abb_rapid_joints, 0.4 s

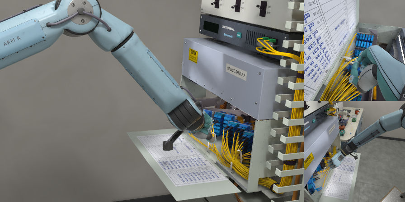R joints -50 60 -14 80 -68 -46 -16, 736 570 1000, 60 52 -60, -66 75 0, 0, tips 17 39 106, 19 51 108, 6 44 68, -10 42 60, -22 41 54. Torso joints 753. Camera 1000 -625 1485, -35 89 -29, 92 38 5
MoveAbsJ [-50.2,60.0,-13.7,79.8,-68.1,-45.6,-15.6], vmax, fine, tool0;
g_MoveTo 0.0;
Set_thumb [17.3,39.3,105.9];
Set_index [19.3,51.4,107.5];
Set_middle [6.4,44.0,67.8];
Set_ring [-9.9,41.8,59.9];
Set_little [-21.7,40.6,54.3];
Set_torso [752.6];

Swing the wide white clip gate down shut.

MoveAbsJ [-42.5,59.5,-15.8,79.2,-73.5,-52.9,-15.2], vmax, fine, tool0;
Set_thumb [18.3,41.1,104.5];
Set_index [19.4,50.3,107.0];
Set_middle [6.4,44.1,67.7];
Set_ring [-10.1,41.9,59.1];
Set_little [-21.3,40.6,54.4];
